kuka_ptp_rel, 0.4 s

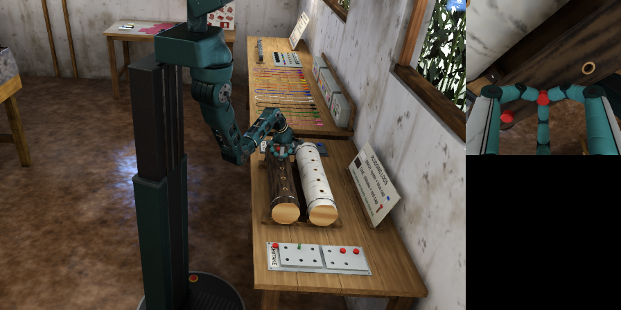R joints -74 21 92 -19 -78 -153, 246 442 132, 0 0 -100, -72 -70 0, 17, tips 0 -17 135, 14 8 135, -15 8 135. Torso joints 764. Base. Camera 533 -1090 1063, -27 81 -51, 94 35 5

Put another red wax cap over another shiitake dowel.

PTP_REL {A1 -0.02, A2 -0.08, A3 -0.65, A4 -0.07, A5 0.66, A6 0.25}
GRIP(17.4)
SET_thumb({thumb_x 0.0, thumb_y -6.6, thumb_z 3.0})
SET_index({index_x 10.3, index_y 5.6, index_z 6.1})
SET_middle({middle_x -10.2, middle_y 5.6, middle_z 6.0})
